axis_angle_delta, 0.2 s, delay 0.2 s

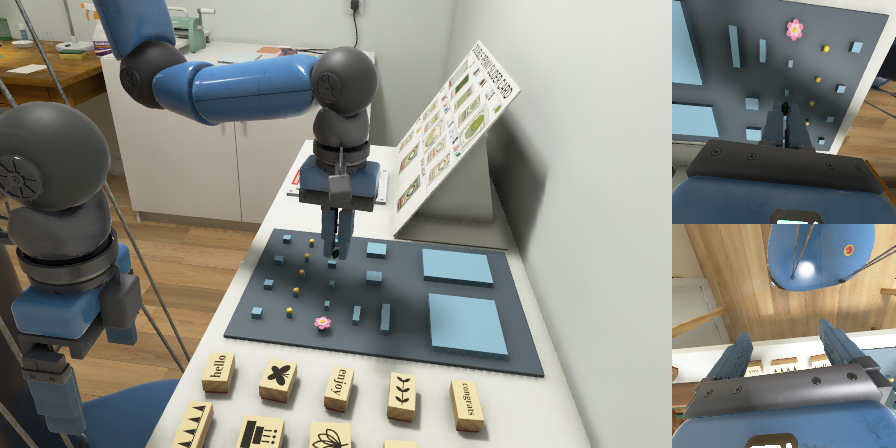R 230 -216 869, -8 0 -100, 0 100 0, 94. L 447 21 872, 0 -1 -100, -99 16 0, 10. Base. Camera 461 -508 1226, -3 86 -52, 100 6 4

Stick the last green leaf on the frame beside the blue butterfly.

right position: 0.0 0.0 0.0
left position: 1.4 9.4 1.2; rotation: 0.02 0.01 -1.00 11.9; gripper: 0.7
base: 0.0 0.0 0.0
